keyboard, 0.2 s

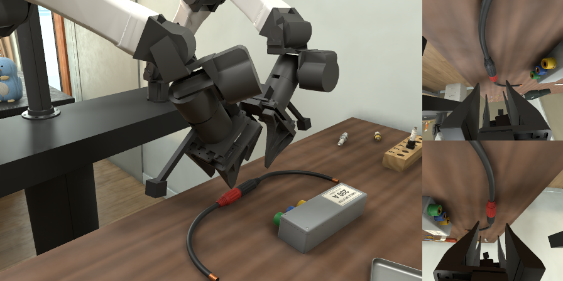R 28 298 543, 42 77 48, -72 -4 70, 46. L 104 296 620, -43 75 -50, 71 -5 -70, 46. Camera 360, 2 39 92, 100 -4 0

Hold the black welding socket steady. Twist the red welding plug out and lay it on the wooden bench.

R> d8 f14 w5 i2 q1 l1 L> a5 f16 s3 k2 q1 j1
